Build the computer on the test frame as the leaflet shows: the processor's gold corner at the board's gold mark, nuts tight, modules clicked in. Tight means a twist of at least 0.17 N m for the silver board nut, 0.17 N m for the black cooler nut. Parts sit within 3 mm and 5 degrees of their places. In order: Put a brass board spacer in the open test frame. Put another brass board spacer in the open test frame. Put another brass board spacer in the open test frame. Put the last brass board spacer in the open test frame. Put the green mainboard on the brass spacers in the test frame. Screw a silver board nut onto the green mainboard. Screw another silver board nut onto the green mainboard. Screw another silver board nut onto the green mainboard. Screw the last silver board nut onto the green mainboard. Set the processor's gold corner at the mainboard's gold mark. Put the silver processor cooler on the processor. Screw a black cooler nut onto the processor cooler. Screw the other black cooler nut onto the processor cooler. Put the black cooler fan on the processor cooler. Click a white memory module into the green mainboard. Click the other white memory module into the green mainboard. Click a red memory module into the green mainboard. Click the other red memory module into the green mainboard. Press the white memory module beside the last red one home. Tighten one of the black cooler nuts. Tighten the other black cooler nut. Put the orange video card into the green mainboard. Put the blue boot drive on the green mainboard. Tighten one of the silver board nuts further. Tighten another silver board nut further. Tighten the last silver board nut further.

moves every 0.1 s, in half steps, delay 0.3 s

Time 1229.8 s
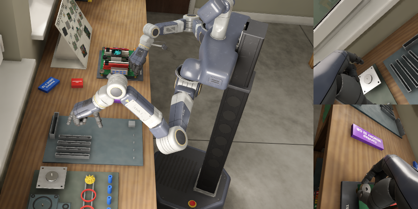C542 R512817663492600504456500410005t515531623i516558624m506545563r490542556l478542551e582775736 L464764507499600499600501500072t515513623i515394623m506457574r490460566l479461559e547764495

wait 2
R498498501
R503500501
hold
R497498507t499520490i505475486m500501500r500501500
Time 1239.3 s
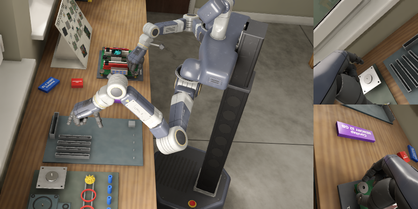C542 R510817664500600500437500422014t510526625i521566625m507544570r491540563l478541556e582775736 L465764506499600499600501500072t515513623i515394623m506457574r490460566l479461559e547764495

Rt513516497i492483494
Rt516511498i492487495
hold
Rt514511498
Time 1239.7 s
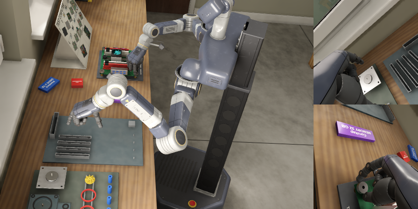C542 R510817664500600500437500422000t502535625i529556624m507544570r491540563l478541556e582775736 L465764506499600499600501500072t515513623i515394623m506457574r490460566l479461559e547764495

Rt515513497
Rt516514496i495487494
Rt516514495i494486493
Rt517515494i494486493
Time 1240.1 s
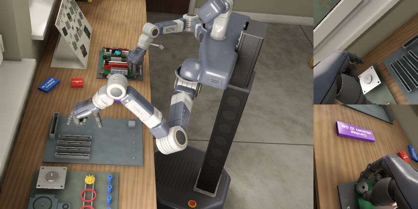C542 R510817664500600500437500422001t504534624i526557625m507544570r491540563l478541556e582775736 L465764506499600499600501500072t515513623i515394623m506457574r490460566l479461559e547764495

Rt517516494i495485493
hold
Rt513517495
Rt510510498i500490497
Rt509498500i499501499
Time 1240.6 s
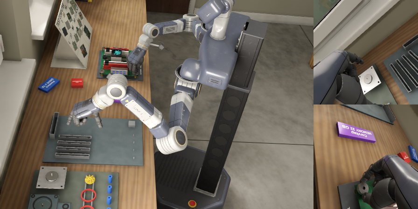C542 R510817663500600500437500422005t505532623i519560625m507544570r491540563l478541556e582775736 L464764506499600499600501500072t515513623i515394623m506457574r490460566l479461559e547764495

Rt510493501i498507500
Rt509493501
hold
Rt500499500i500501500
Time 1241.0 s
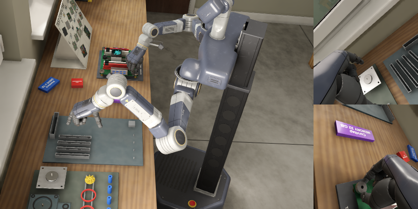C542 R509817664500600500437500422007t508530624i516562625m507544570r491540563l478541556e582775736 L464764506499600499600501500072t515513623i515394623m506457574r490460566l479461559e547764495

Ri501500500
Rt500501500i500501500
Rm500500502r500500502l500500501
Rt499501500i499501501m499500502l500498503
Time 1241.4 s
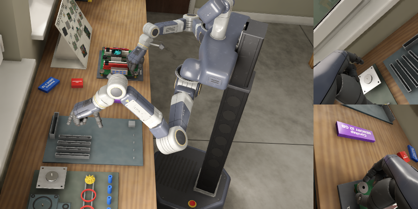C542 R510817664500600500437500422015t516525624i515566625m507544570r491540563l478541556e582775736 L465764506499600499600501500072t515513623i515394623m506457574r490460566l479461559e547764495

Rt499501500i499501501m499500504r499501503
Rt499505500i500496500
Ri501494500m500500502
Rt500505500i501493500
Rt500499500i500495500
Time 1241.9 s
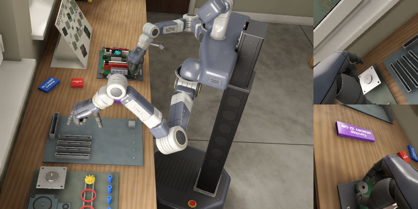C542 R510817664500600500437500422014t515527624i515568626m506544574r490540566l478539559e582775736 L465764506499600499600501500072t515513623i515394623m506457574r490460566l479461559e547764495

Rt500502499i500498499
Rt503524492i504477491m500500498r500500498l501501499
Rt505543479i508461477m500500497r500500497l501501497
Rt508552468i511453466
Rm500500497r500500497
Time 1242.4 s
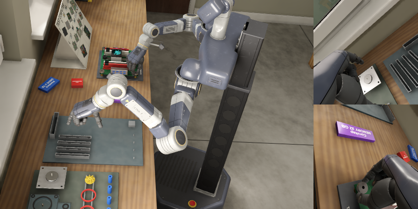C542 R510817664500600500437500422009t515529624i516562625m506544574r490541566l478539559e582775736 L464764506499600499600501500072t515513623i515394623m506457574r490460566l479461559e547764495

Rm500500497r500500497l501501498
Rm500500497l501501498
Rm500500497r500500497l500500498
R499496498m500500497l500500498
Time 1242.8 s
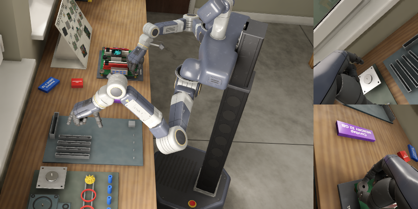C542 R510817664500600500437500422006t515533623i516563625m506544570r490541562l479540556e583775736 L465764507499600499600501500072t515513623i515394623m506457574r490460566l479461559e547764495

R502496499m500500497r500501497l500500498
hold
Rt508547470m500500497r500501497l500501498
hold
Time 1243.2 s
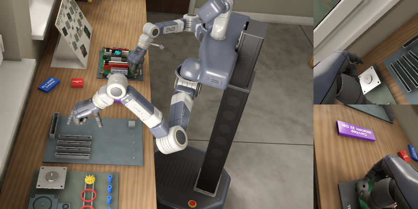C542 R510817664500600500437500422005t515534623i515564625m506544566r490541559l478540553e583775736 L465764507499600499600501500072t515513623i515394623m506457574r490460566l479461559e547764495

hold
R500496500m500501499r500501499l500501499
hold
hold
hold
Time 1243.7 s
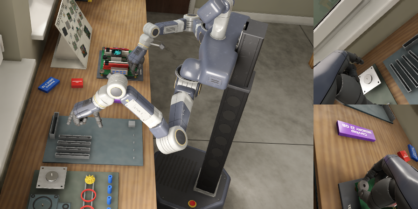C542 R510817664500600500437500422005t515534623i515564625m507544563r490541557l478541551e583775736 L465764507499600499600501500072t515513623i515394623m506457574r490460566l479461559e547764495

R502496499
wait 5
R500496500
hold
hold
hold
hold
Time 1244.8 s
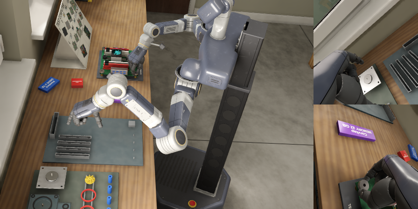C542 R511817665500600500437500422005t515536623i515566625m507545563r490542556l478542551e584775736 L464764507499600499600501500072t515513623i515394623m506457574r490460566l479461559e547764495

R502496499
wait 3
R500496500500504500500
R500496500500506500500
R502496499500508500500
R500496500500508500500
R500496500501508502500
R500496500501508502500
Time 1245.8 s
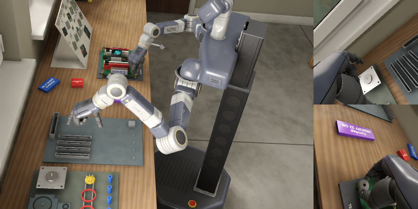C542 R511817665500600500435500424005t514536623i515566625m507545563r490542556l478542551e584775736 L465764507499600499600501500072t515513623i515394623m506457574r490460566l479461559e547764495

R500496500500508500500
R500496500500508500500
R500496500500508500500
R498496501501508502500
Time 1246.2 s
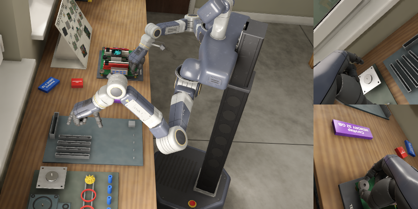C542 R511817665500600500431500428005t513536623i515566625m507545563r490542556l478542551e585775736 L465764507499600499600501500072t515513623i515394623m506457574r490460566l479461559e547764495

R498496501501510502500
R498496501500510500500
R498496501500508500500
R498496501501508502500
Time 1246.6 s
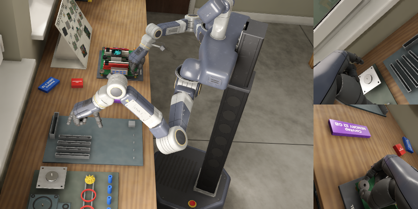C542 R511817664500600500427500432004t512536623i516566625m507545563r490542556l478542551e585775736 L465764507499600499600501500072t515513623i515394623m506457574r490460566l479461559e547764495

R498496501501508502500
R499496503500508500500t513544470r500501499
R498496504500510500500
R497496502501510502500
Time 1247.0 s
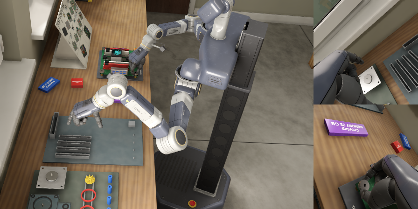C542 R511817664500600500423500437004t511536622i516566625m507545563r490542556l478542551e585776736 L465764507499600499600501500072t515513623i515394623m506457574r490460566l479461559e547764495

R499496503501508502500
R499496503501508502500t515545470i511449468
R498496504503508501500
R498496504500508500500
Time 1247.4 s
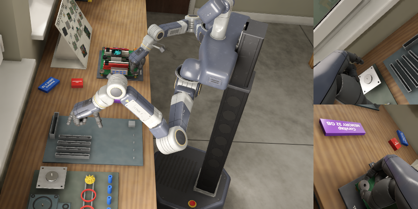C542 R511817664500600499419500441004t510536622i516566625m507545563r490543556l478542551e585776736 L465764506499600499600501500072t515513623i515394623m506457574r490460566l479461559e547764495

R498496504500506500500
hold
R498496504501504502500
R498496504501506502500
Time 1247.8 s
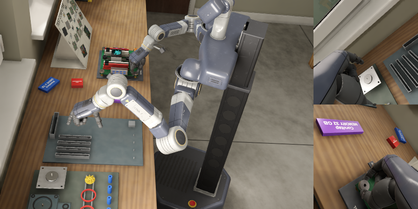C542 R511817664500600499417500445004t510536622i516566625m507545563r490543556l478542551e585776736 L465764506499600499600501500072t515513623i515394623m506457574r490460566l479461559e547764495

Rt516545469
hold
R498496504501506502500
hold
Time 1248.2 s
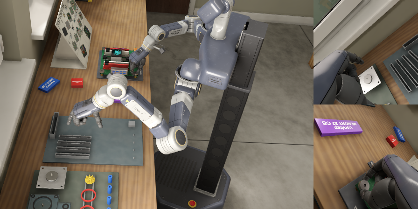C542 R511817664500600500416500446004t510536622i516566625m507545563r490543556l478542551e585776736 L465764506499600499600501500072t515513623i515394623m506457574r490460566l479461559e547764495

R503500501500500500500t518545469
hold
R501498502
hold
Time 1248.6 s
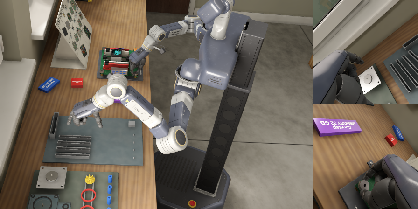C542 R511817664500600500415500447004t510536622i516566625m507545563r490543556l478542551e585777736 L465764506499600499600501500072t515513623i515394623m506457574r490460566l479461559e547764495

hold
Rt517541475i509454474
Rt508519493i502479493
Rt500499500i500501500
Rt500499500i500502500
Rt501498499i500504500
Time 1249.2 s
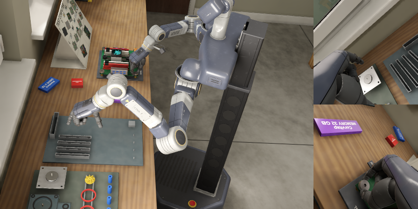C542 R511817664500600500416500446005t510535623i516566625m507545563r490543556l478542551e585777736 L464764506499600499600501500072t515513623i515394623m506457574r490460566l479461559e547764495

Rt501497499i500504500
Rt503486500i500510500m500499504r500498504l500498503
Rt504487501i499509500m500499506l500499504
Rt504490502i499504500m500500506r500498507l501496506
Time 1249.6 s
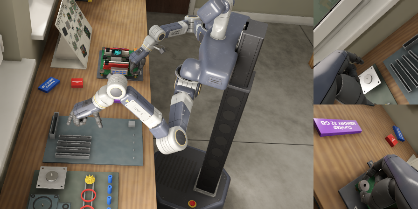C542 R511817664500600500415500447010t510532622i516570625m507545563r490543556l478542551e585776736 L465764506499600499600501500072t515513623i515394623m506457574r490460566l479461559e547764495

Ri499498500m500500506l501498507
Ri499496500m500500505r500500504l500500506
Rm500499504r500500502l500500507
Rr500500502
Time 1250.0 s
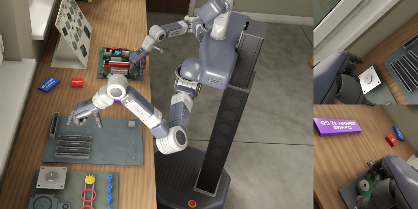C542 R511817664500600500415500447026t514520624i515576625m507544570r490541562l479539557e585776736 L465764506499600499600501500072t515513623i515394623m506457574r490460566l479461559e547764495

Rm500500501
Rr500500502l500500502
hold
Rm500500501
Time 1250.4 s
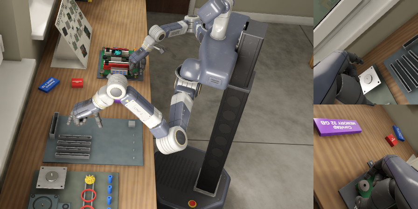C542 R511817664500600500415500447024t514519624i515574625m507544574r490541566l479539563e585776736 L464764506499600499600501500072t515513623i515394623m506457574r490460566l479461559e547764495

Rl500501500
Rl500501499
hold
Rl501500499
Rl501500499
Rl500500498
hold
Rl500500498
hold
Rl500499498
R503500501500494500500l500499499
R503500501500488500500
R501498502498486501500
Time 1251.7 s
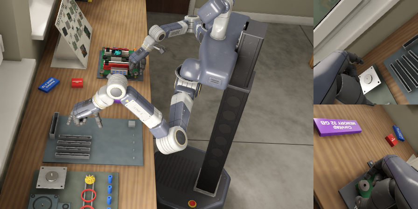C542 R511817664500600500415500447024t514519624i515574625m507543574r490541566l479540560e585776736 L464764506499600499600501500072t515513623i515394623m506457574r490460566l479461559e547764495

R501498502498486501500
R503500501500484500500
R503500501500484500500
R501498502500486500500
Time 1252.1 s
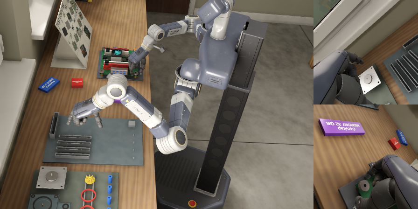C542 R511817664500600499421500439024t514519624i515574625m507543574r490541566l479539560e585776736 L464764506499600499600501500072t515513623i515394623m506457574r490460566l479461559e547764495

R502498499500486500500
R502500499500484500500
R501500502500484500500
R503498501500486500500
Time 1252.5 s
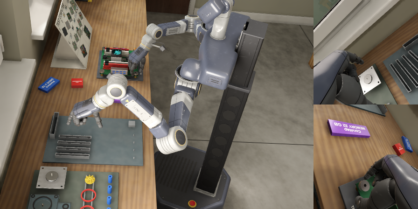C542 R511817664500600500429500430024t514519624i515574625m507543574r490541566l479539560e585776736 L464764506499600499600501500072t515513623i515394623m506457574r490460566l479461559e547764495

R503498501500486500500e497494502
R503500501500490500500
hold
hold
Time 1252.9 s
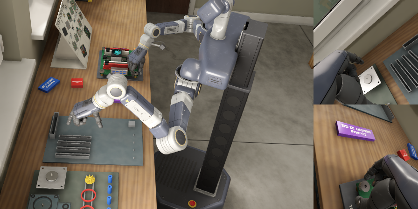C542 R511817664500600500437500422024t514519624i515574625m507543574r490541566l479539560e584776736 L464764506499600499600501500072t515513623i515394623m506457574r490460566l479461559e547764495

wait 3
R501490502
R501484502
R503482501
R503482501
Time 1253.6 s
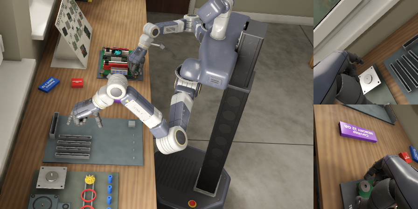C542 R511817664501600500439500421024t514519624i515574625m507543574r490541566l479539560e583775736 L465764506499600499600501500072t515513623i515394623m506457574r490460566l479461559e547764495

R503488501
hold
hold
hold
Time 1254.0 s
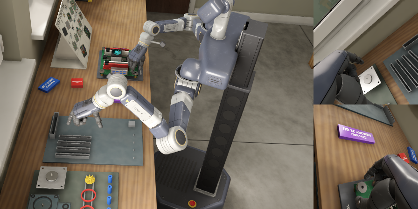C542 R511813664501600500438500421024t514519624i515574625m507543574r490541566l479539560e583774736 L465764506499600499600501500072t515513623i515394623m506457574r490460566l479461559e547764495

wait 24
R503470501t500492500i500508500
R503436501t500485500i500515500
R506416501e486452507
R509404499t501491500e486442507
R512400497e487444506
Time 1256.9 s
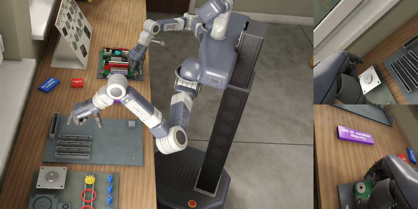C542 R511808664500600500438500421029t514516624i515578625m507543574r490541566l479539560e581770737 L464764507499600499600501500072t515513623i515394623m506457574r490460566l479461559e547764495

R518400495e491444504
R532404491500500500500e494446502
R546416486e503452501
R566448480e518472505
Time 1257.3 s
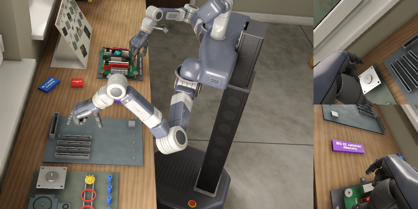C542 R513787664500600500438500421047t515504624i515589625m507544574r490541566l479539560e579757738 L465764506499600499600501500072t515513623i515394623m506457574r490460566l479461559e547764495

R577480475e529484507
R566508480
R544520487
R522514493
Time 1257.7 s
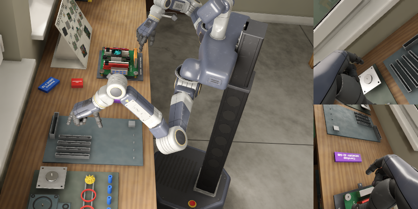C542 R524772659500600500438500421047t515504624i515589625m507544574r490541566l479539560e583750739 L464764506499600499600501500072t515513623i515394623m506457574r490460566l479461559e547765495

hold
R503500501
hold
hold
